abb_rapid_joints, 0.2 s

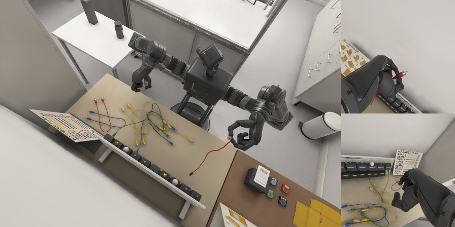R joints 154 51 -92 101 -85 105 -93, 449 -247 384, 16 23 -96, 82 -57 0, 12, tips 17 28 106, 17 66 108, 6 43 74, -10 40 66, -21 39 60. L joints 150 40 -80 76 -101 78 -71, 557 202 595, 66 -66 -37, -71 -71 0, 2, tips 19 -34 106, 18 -56 108, 7 -45 63, -10 -43 56, -22 -42 51. Torso joints 175. Base. Camera 820 72 1105, -42 -16 -89, -51 85 9
T_ROB_R: MoveAbsJ [154.4,50.5,-92.4,100.8,-84.7,104.6,-93.4], vmax, fine, tool0;
T_ROB_R: g_MoveTo 11.7;
T_ROB_R: Set_thumb [17.2,28.0,106.2];
T_ROB_R: Set_index [17.3,66.3,107.8];
T_ROB_R: Set_middle [5.8,43.1,74.1];
T_ROB_R: Set_ring [-9.7,39.9,65.7];
T_ROB_R: Set_little [-21.0,39.4,59.5];
T_ROB_L: MoveAbsJ [150.1,40.2,-79.9,76.3,-100.9,78.1,-70.5], vmax, fine, tool0;
T_ROB_L: g_MoveTo 1.9;
T_ROB_L: Set_thumb [18.6,-33.7,106.5];
T_ROB_L: Set_index [18.5,-56.4,108.4];
T_ROB_L: Set_middle [6.6,-44.8,62.6];
T_ROB_L: Set_ring [-10.4,-42.7,55.8];
T_ROB_L: Set_little [-21.9,-41.6,50.6];
Set_torso [174.6];
Set_base [0.0,0.0,0.0];

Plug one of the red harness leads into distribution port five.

T_ROB_R: g_MoveTo 12.2;
T_ROB_R: Set_thumb [16.6,28.1,106.0];
T_ROB_R: Set_index [17.2,66.1,107.7];
T_ROB_R: Set_middle [5.7,43.2,74.3];
T_ROB_R: Set_little [-20.7,39.5,59.5];
T_ROB_L: MoveAbsJ [149.8,43.9,-79.3,79.0,-100.2,78.5,-71.8], vmax, fine, tool0;
T_ROB_L: g_MoveTo 0.0;
T_ROB_L: Set_thumb [19.1,-42.7,102.4];
T_ROB_L: Set_index [20.4,-47.3,102.5];
T_ROB_L: Set_middle [6.6,-44.8,63.2];
T_ROB_L: Set_ring [-10.6,-43.0,55.7];
T_ROB_L: Set_little [-21.4,-41.5,50.5];
Set_base [0.2,0.0,0.0];
